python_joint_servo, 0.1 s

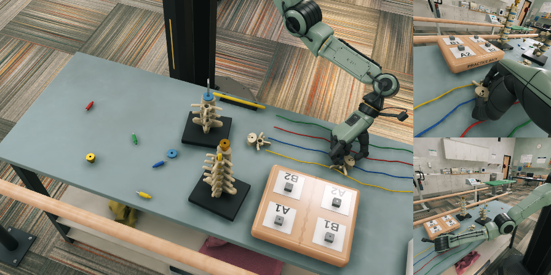R joints 7 48 39 -46 -86 127, 769 -251 15, 34 -25 -91, -54 -84 4, 25, tips 22 25 128, 22 88 131, 8 52 89, -14 48 80. Torso joints 576. Base. Camera 867 -1078 1097, -38 46 -81, 77 64 1
arm.servo_j([0.120, 0.840, 0.673, -0.795, -1.495, 2.214])
arm.gripper.move(0.025)
arm.move_thumb(0.022, 0.025, 0.128)
arm.move_index(0.022, 0.088, 0.131)
arm.move_middle(0.008, 0.052, 0.089)
arm.move_ring(-0.014, 0.048, 0.080)
torso.move(0.576)
base.move(0.000, 0.000, 0.000)

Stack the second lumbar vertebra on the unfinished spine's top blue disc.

arm.gripper.move(0.023)
arm.move_thumb(0.022, 0.028, 0.128)
arm.move_index(0.022, 0.084, 0.131)
arm.move_middle(0.008, 0.052, 0.090)
arm.move_ring(-0.014, 0.048, 0.079)
